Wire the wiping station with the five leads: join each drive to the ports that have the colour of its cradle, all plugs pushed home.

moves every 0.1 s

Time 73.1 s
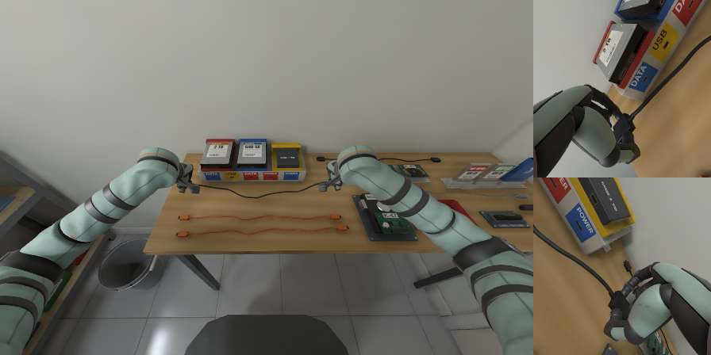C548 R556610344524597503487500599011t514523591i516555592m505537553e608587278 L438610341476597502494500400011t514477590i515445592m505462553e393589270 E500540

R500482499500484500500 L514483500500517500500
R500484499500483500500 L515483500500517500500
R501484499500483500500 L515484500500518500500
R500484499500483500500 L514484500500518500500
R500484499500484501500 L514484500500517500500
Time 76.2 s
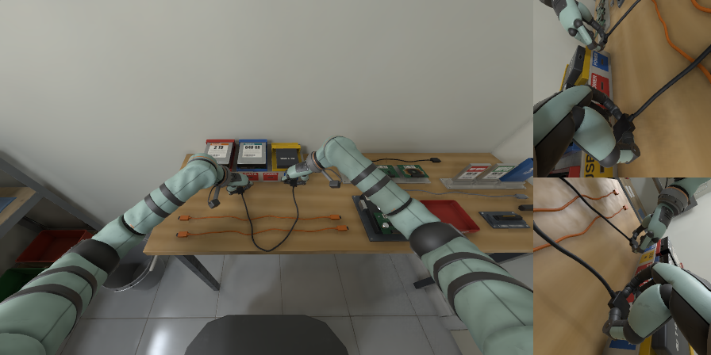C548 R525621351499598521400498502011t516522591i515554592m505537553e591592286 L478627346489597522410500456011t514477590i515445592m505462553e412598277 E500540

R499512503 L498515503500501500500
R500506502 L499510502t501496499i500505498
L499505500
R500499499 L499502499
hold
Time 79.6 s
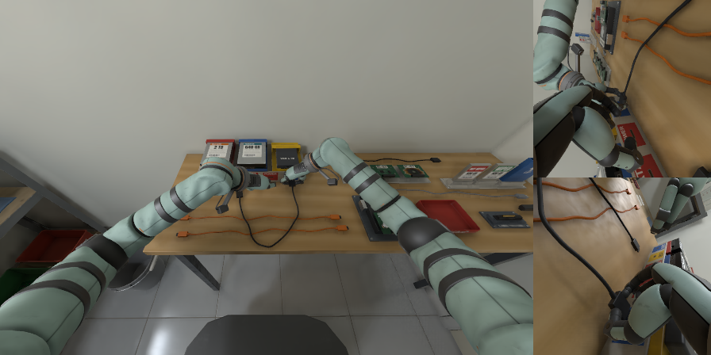C548 R525626355498597523400500492011t515523591i514555592m505537553e586591289 L496613342496582557400501492022t514485590i513437592m505464562e416598281 E500540

R500498500500499500500 L507496496504505501500
L503497498502502500500
hold
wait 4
L499499499
hold
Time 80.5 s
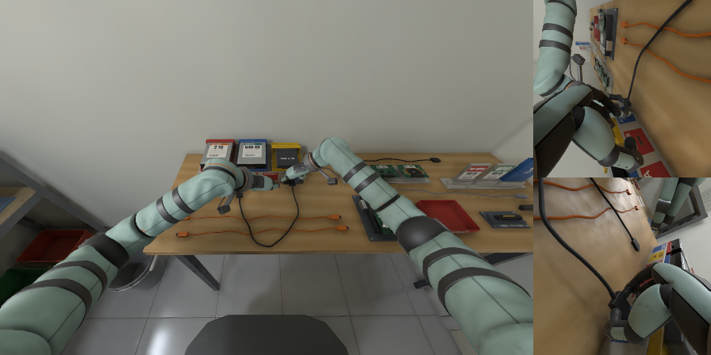C548 R525626356498597523400500491011t515523591i514555592m505537553e586591289 L499612341499579562400500498022t514485590i513437592m505464562e416597281 E500540

hold
hold
L506500499502500500500t501496500i501505500
L514502499503500500500t501490500
R500499500 L525505500505500500500i501505500
R500499500501501500500 L535508501508500500500t500497500i500505500
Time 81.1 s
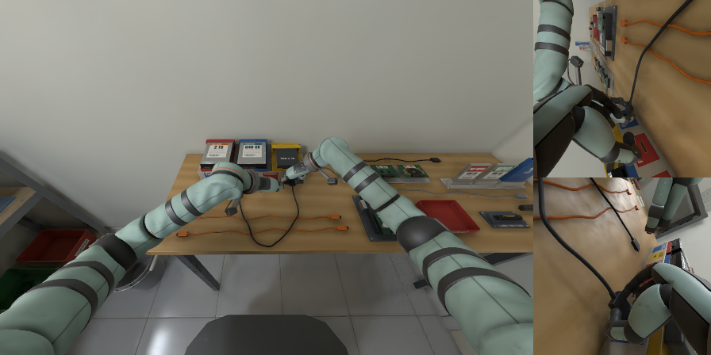C548 R525626356498597523400500491011t515523591i514555592m505537553e586591289 L505613342499576565400500498012t514477591i514441592m505464562e422600282 E500540

R500498500501502500500 L539510501509500500500t500501500i500505500
R501498500 L539510502509500500500t500501500
R500498500500501501500 L532511506507500500500t500499500
L523513510504501500500t500500499
L514513513t500498499i501504498m500500499
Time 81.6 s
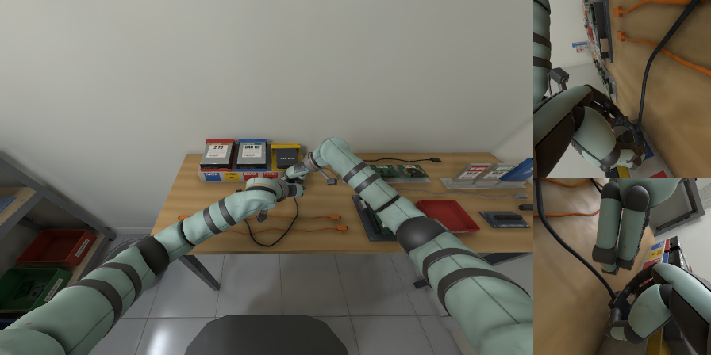C548 R525626357497597523400499493011t515523591i514555592m505537553e585591289 L522619345498567574400499498009t514477591i515446592m505464562e437603282 E500540

R499499500 L506512513501500500500t500499500i500501500m500500501
L502509511t500498500i500503499m500499500
L500506509t501494498i501505498m500500498
L499504506t500499500i500499500m500500501
L499502503m500500501
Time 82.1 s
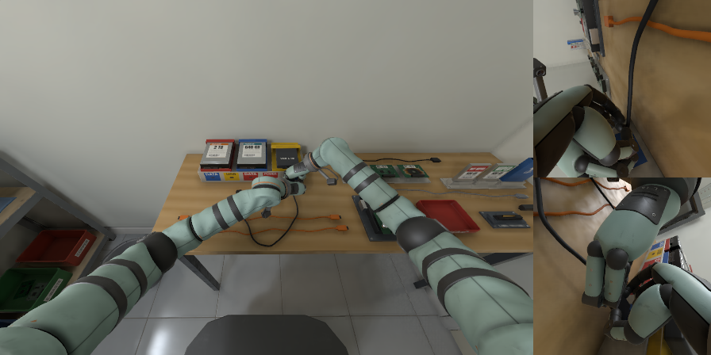C548 R525626357497597523400499493011t515523591i514555592m505537553e585591289 L525625352498567575400499498003t515473589i515451590m505464561e440602283 E500540

L499500501
hold
hold
R500497499500501500500 Lt500497500i500502500
R500497500 L499498500t500499500i500501500
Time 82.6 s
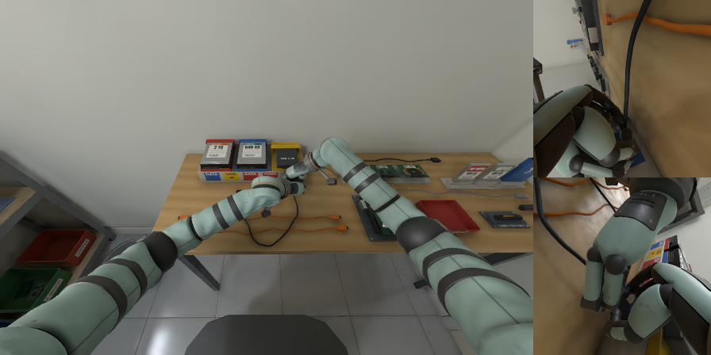C548 R525626357497597523400499494011t515523591i514555592m505537553e586591289 L525626352498567575400499499005t514473590i515448591m505463562e440602284 E500540

R499498501500501500500 Lt501495498i501504498m500500499
R499498501 L499498501500500499500t500497500i500503500m500500501
R499498501 L499498502t500498499i500503499m500500499
R500498501t499510496 L500498502t500501501i500500501m500500501
R500498501 L500498502t500501500i500501500m500499500
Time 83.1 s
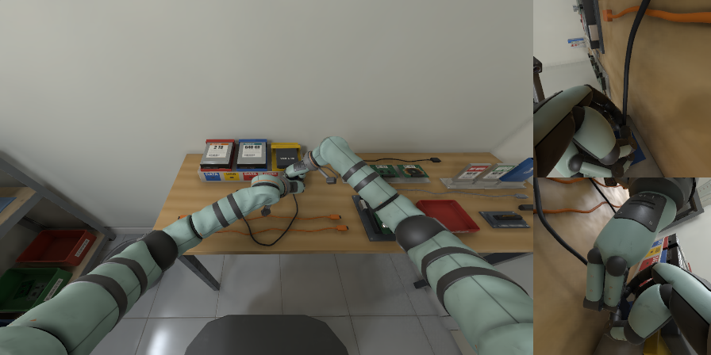C548 R525626358498597523400499495011t515523591i514555592m505537553e585591289 L525626354499567575400500498001t515471590i515451591m505464562e440601284 E500540

L500498502t501496498i501505498m500500498
L499499503t500499500i500501500m500500501
R500499501 L499500504t500496499i500504499m500500499
L499499505t499501502i499498502m500500501
R499499501 L498498506i499497502
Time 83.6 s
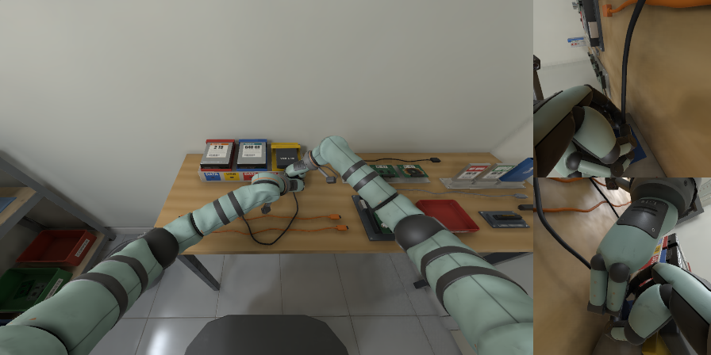C548 R525626359498597523400499495011t514522591i514554592m505537553e584591290 L525626356499567575400500499000t516468589i516453590m505463562e441600286 E500540

R499499502 L498499508t499502502
R499499502 L498500510t498503503i499497503
R500499502 L498501510i499497503
R500500503 L498501510t497504503i499496503
R499499502 L496500509t496504503i499496503
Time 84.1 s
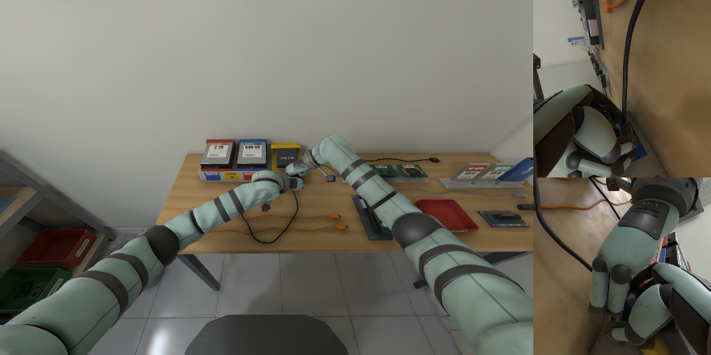C548 R525626361498597523400499495011t513522591i514555592m505537553e583590292 L525626358499567575400500499000t517468589i516453590m505464562e442599287 E500540

R498499502 L495501510i499495504
L495501510t495505503
R498499502 L495500511t495505504i498494505
R500499502 L497501511t494505504
R501499502 L498501511
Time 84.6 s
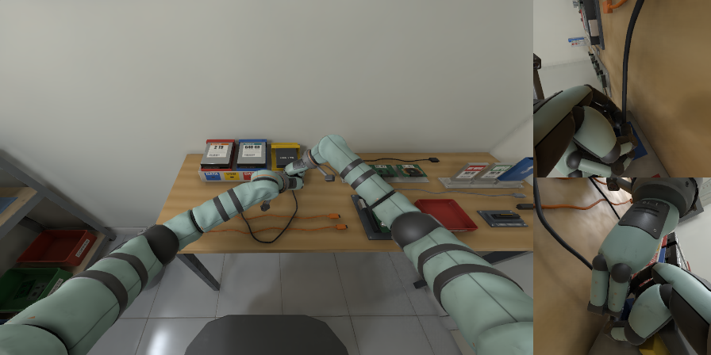C548 R524626361498597524400499495011t514522591i514554592m505537553e583590293 L525626359500567575400501499000t517469590i516453590m505463562e441599288 E500540

R500500502 Lt493506504i497493505
L497502510
R500500501 L497501507t492506504i497492505
R500499500 L498500503t492507504
L499499501i497492505
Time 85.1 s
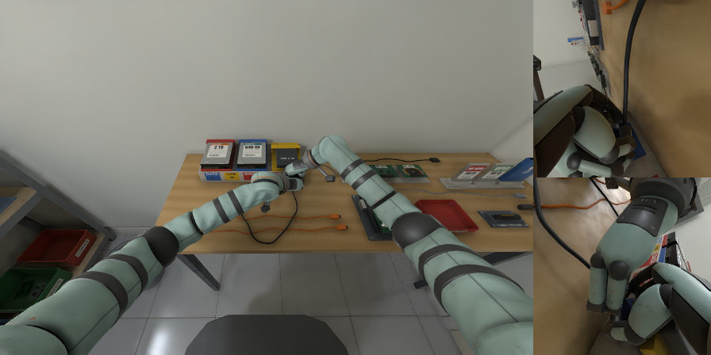C548 R524626361498597523400499495011t514522591i514554592m505537553e583590292 L525626357499566575400500499000t515469591i515451592m505463562e441600287 E500540

R500499499 L500499500
hold
Li498497502
Lt497504502i499498501
Lt497504501i499498500
Lt498506501i499497499
Lt498512501i498491499
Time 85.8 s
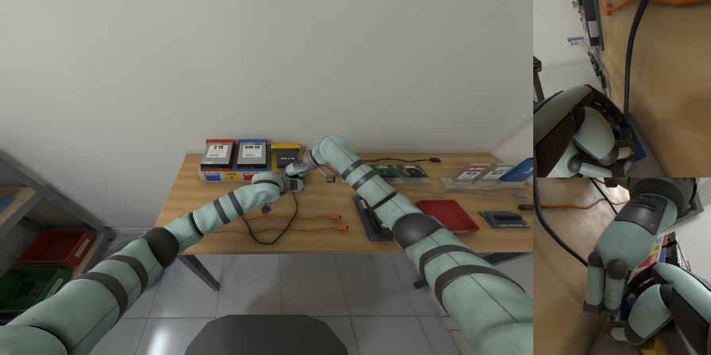C548 R524626360498597523400499495011t514522591i514554592m505537553e584590291 L525626356499567575400500499005t513472591i514447593m505463562e441600286 E500540

Lt497519501i497485498
Lt497520501i498488498
Lt498515499i500497498
Lt502499498i500503499
Lt503494499
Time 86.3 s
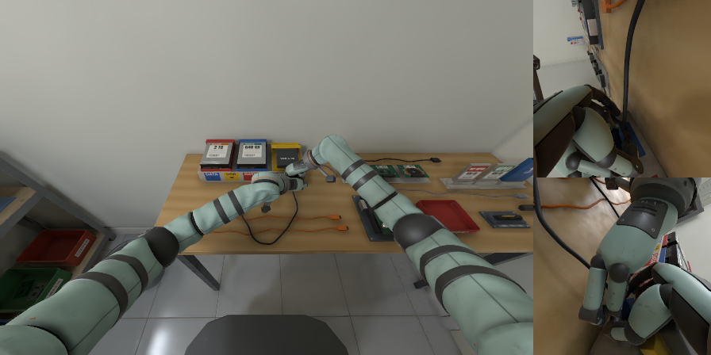C548 R525626360498597523400499495011t514522591i514554592m505537553e584590290 L525626357499567575400500498027t512490591i513437591m505463562e441600286 E500540

L500498498t502493499i500502500
Lt501495500
hold
hold
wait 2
L499498498
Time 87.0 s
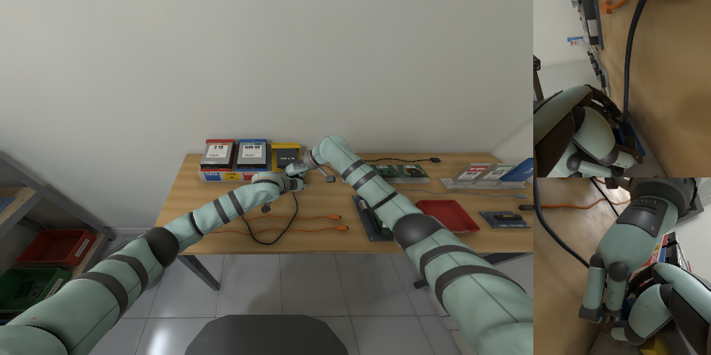C548 R525626360498597523400499495011t514522591i514554592m505537553e584590290 L525626356499567575400500499020t513483591i514438591m505463562e441600285 E500540

L499498497
L500496494
L499493490
L496488485
L492483482
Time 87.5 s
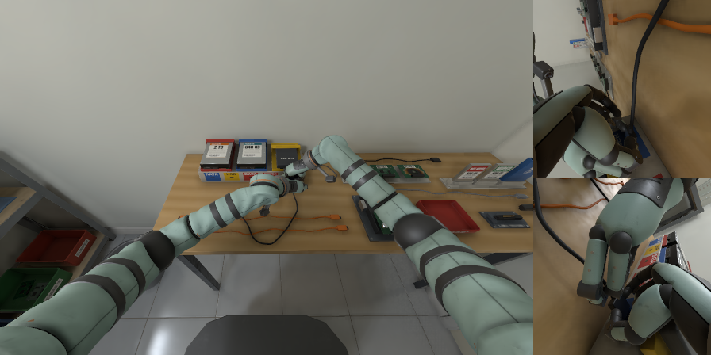C548 R524626360498597523400499495011t514522591i514554592m505537553e584590290 L524622351499567575400500498020t513483591i514438591m505463562e439601284 E500540

L486480482499499500500e488505494
L478481484496497500500
L472484491493495498500
L469489497490492497500
L468493500487491497500
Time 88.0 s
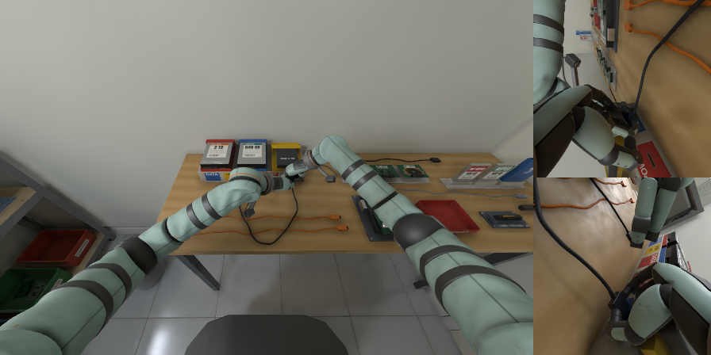C548 R525626360498597523400499495011t514522591i514554592m505537553e584590290 L512615346495574567400502491020t513483591i514438591m505463562e430603281 E500540

L468495501486490498500
L467495502486490498500
L467494502487490497500
L467494502487490497500
L467495502486490497500
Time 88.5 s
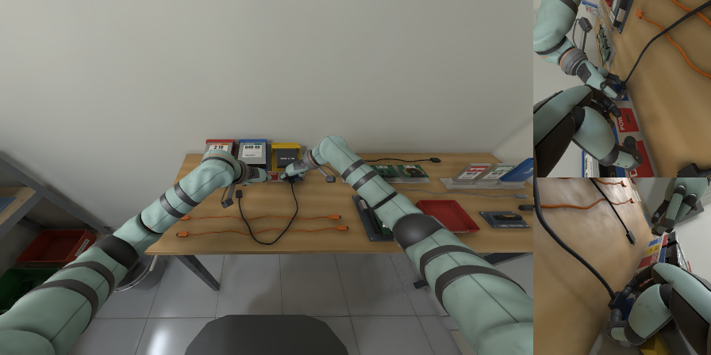C548 R525626360498597523400499495011t514522591i514554592m505537553e584590290 L491613346489590542405503470020t513483591i514438591m505463562e420599281 E500540

L468495502486490497500
L469497502487491497500
L475506503490493498500
L482515504493494499500
L491517503
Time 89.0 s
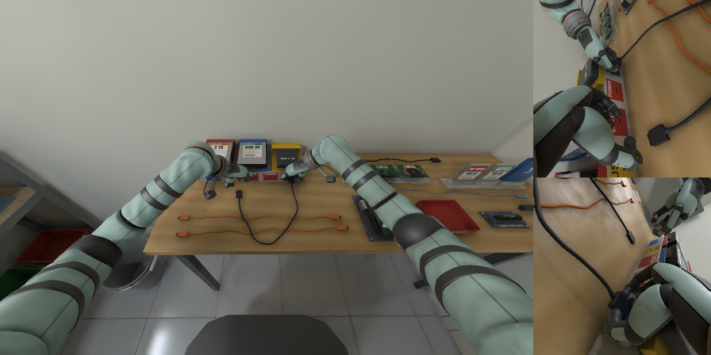C548 R525626360498597523400499495011t514522591i514554592m505537553e584590290 L478617347489597522410500456020t513483591i514438591m505463562e413596280 E500540

L497514502499499500500e505508495
L500507500
L501501499
hold
hold
L500498499500503500500
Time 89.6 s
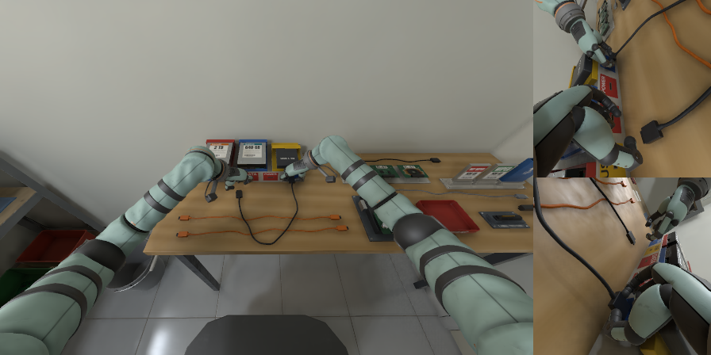C548 R525626360498597523400499495011t514522591i514554592m505537553e584590290 L478621348489597522410500456020t513483591i514438591m505463562e414599279 E500540

L499498498500507500500
L498498498500510500500
L498499498500512500500
L499499498501513500500
L499499497500513500500
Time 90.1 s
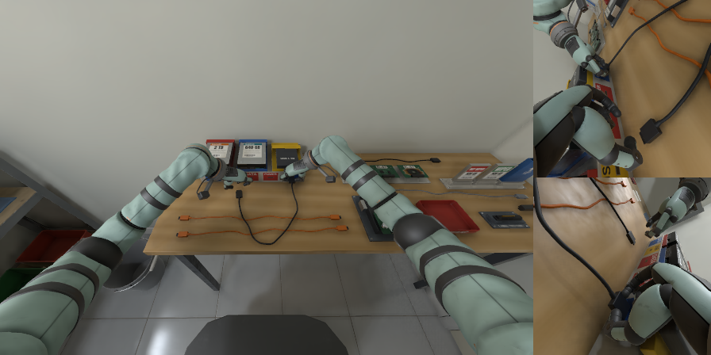C548 R525626360498597523400499495011t514522591i514554592m505537553e584590290 L477621347493597524403500474020t513483591i514438591m505463562e412597279 E500540

L498498497500511500500
L499498498500508500500
hold
L500499499
hold
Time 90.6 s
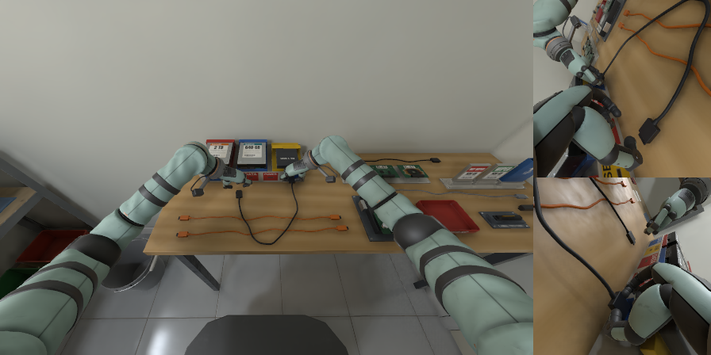C548 R525626360498597523400499495011t514522591i514554592m505537553e584590290 L477621347496597524401500486020t513483591i514438591m505463562e412596280 E500540

hold
Rt500508497i502491496 L500501499
Rt500503499i501497499 L500505499
Rt500499500i500501500 L500512498
R500498498t500498500 L500517498
R500496498t499498500i499502500 L500517498
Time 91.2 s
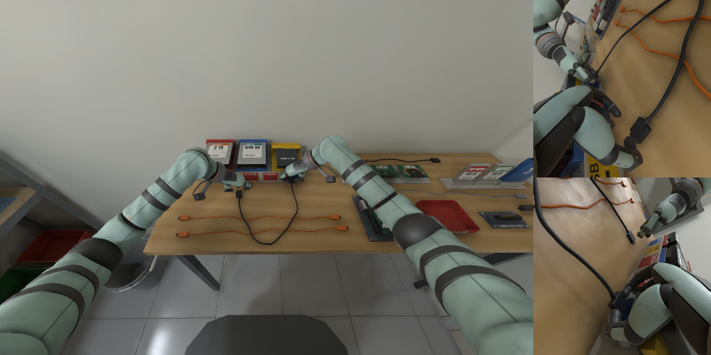C548 R525626359498597523400499495013t514521591i515556592m505537553e584590290 L477626347496597524401500486020t513483591i514438591m505463562e413598278 E500540

R500493499t499497500i499502500 L500514499
R501487498t499494500i499506499m500500501 L500511499500499500500
R502481496t500496499m500499505e502497502 L500507500
R502475493502500500500m500499506 L500503500
R499473490505500500500m500499506 L500501499
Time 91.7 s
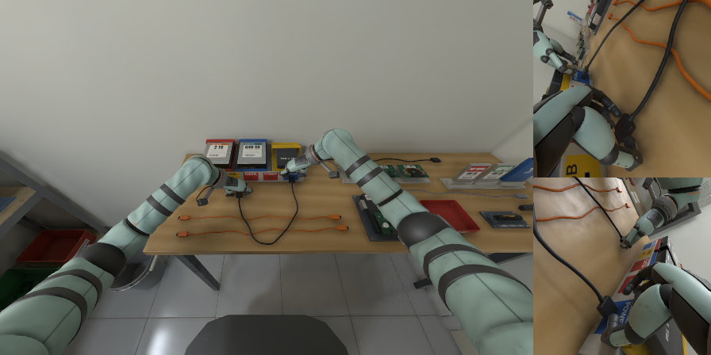C548 R525618358498597525400499495021t513516590i514562591m505536557e587589290 L477632347496597524401500485020t513483591i514438591m505463562e414601276 E500540

R492474485509501500500t500501500m500500505
R486477479512501500500
R482479476515501500500
R480480476516501500500
R481481477515501500500
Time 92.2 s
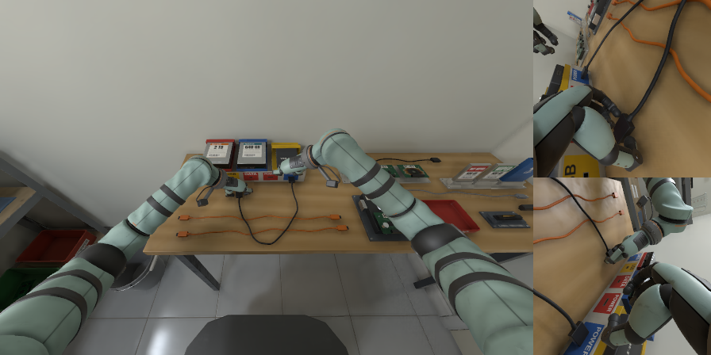C548 R518606348499588548400500497020t514517590i514562591m505536562e592592286 L477633347496597524401500485020t513483591i514438591m505463562e414601277 E500540

R482483478514501500500
R487487483510500500500
R492491489506500501500
R496495495503500501500
R499498498501500500500
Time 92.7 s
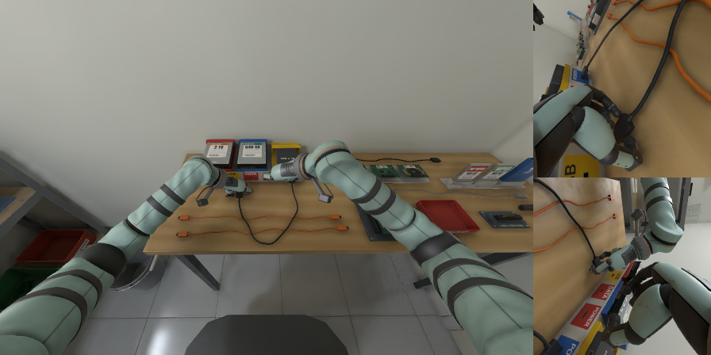C548 R512600341499579561400500498020t514517590i514562591m505536562e592595284 L477633347496597524401500485020t513483591i514438591m505463562e414601277 E500540

R500499499
hold
Li500503500
Lt501498499i501505500
hold
Lt501496500i501505500
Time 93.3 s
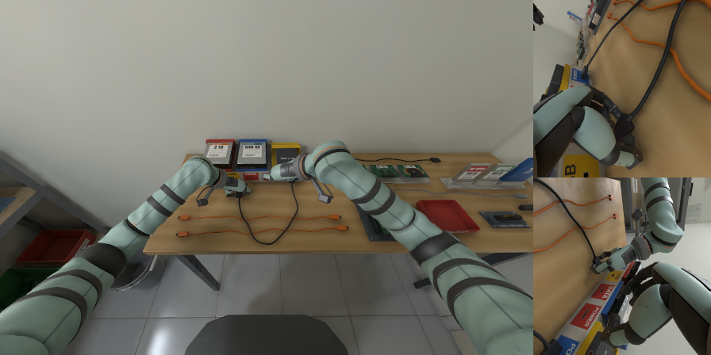C548 R512600341499579562400500498020t514517590i514562591m505536562e592595284 L477633347496597524401500485016t514481590i514442591m505463562e414601277 E500540

Li500505500
Lt500497500i500505500
Lt500499500i500501500
Lt500498499i501503499m500500499
Lt500493497i501507496m500500497
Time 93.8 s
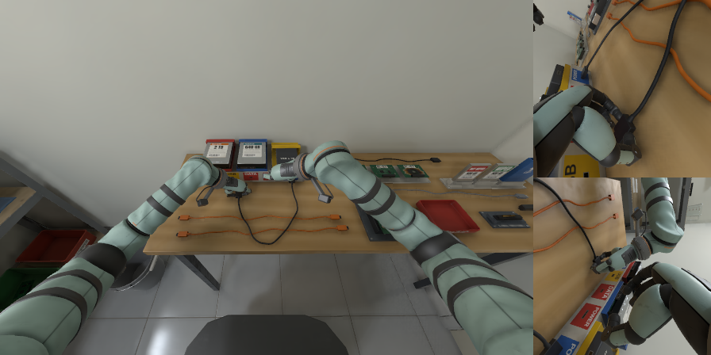C548 R512600341499579562400500498020t514517590i514562591m505536562e592595284 L477633347496597524401500485012t514479590i515446591m505463562e414601277 E500540

Lt501490496i502510495
Lm500500497
L500497499t501489496i502512495m500500497
L500494499
L501486500500501500500m500500497
